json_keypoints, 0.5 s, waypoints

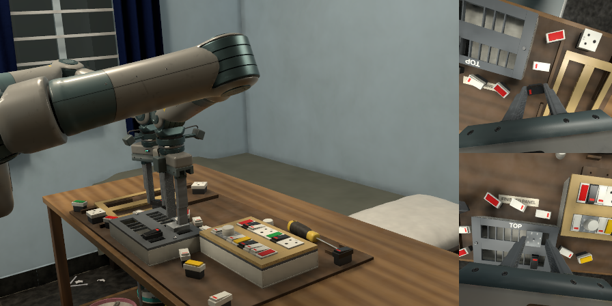R 506 -61 88, 0 0 -100, -4 -100 0, 53. L 566 167 62, 0 0 -100, -40 92 0, 44. Base. Camera -80 -1215 544, 53 81 -23, 83 -56 -6
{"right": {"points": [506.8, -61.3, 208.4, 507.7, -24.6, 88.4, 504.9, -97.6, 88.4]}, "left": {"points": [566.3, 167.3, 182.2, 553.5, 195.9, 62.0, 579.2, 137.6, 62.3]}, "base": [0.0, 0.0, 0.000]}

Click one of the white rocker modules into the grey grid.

{"right": {"points": [467.2, -166.3, 206.2, 480.9, -130.4, 86.4, 453.4, -201.2, 86.1]}, "left": {"points": [498.0, 101.9, 231.1, 473.9, 116.5, 111.3, 520.5, 87.7, 111.0]}, "base": [0.0, -0.1, 0.000]}
